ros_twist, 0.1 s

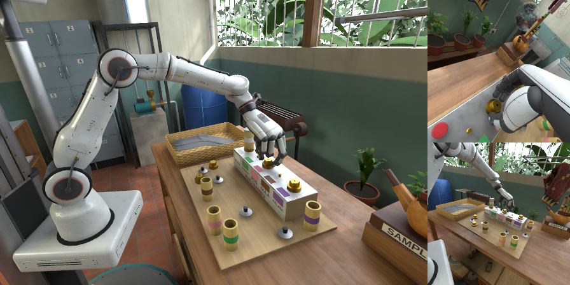R 693 208 133, 0 0 -100, 69 -72 0, 39, tips 21 36 177, 34 97 178, 9 97 178, -14 57 91, -31 56 82. Base. Camera 518 -566 568, -3 91 -42, 100 0 -7

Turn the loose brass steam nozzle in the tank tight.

twist: {linear: {x: 0.006, y: 0.004, z: -0.003}, angular: {x: -0.04, y: -0.03, z: 1.68}}
gripper: {position: 0.039}
thumb: {thumb_x: 0.000, thumb_y: 0.000, thumb_z: 0.000}
index: {index_x: 0.000, index_y: 0.000, index_z: 0.000}
middle: {middle_x: 0.000, middle_y: 0.000, middle_z: 0.000}
ring: {ring_x: 0.000, ring_y: 0.000, ring_z: 0.000}
little: {little_x: 0.000, little_y: 0.000, little_z: 0.000}
cmd_vel: {linear: {x: 0.000, y: 0.000}, angular: {z: 0.00}}
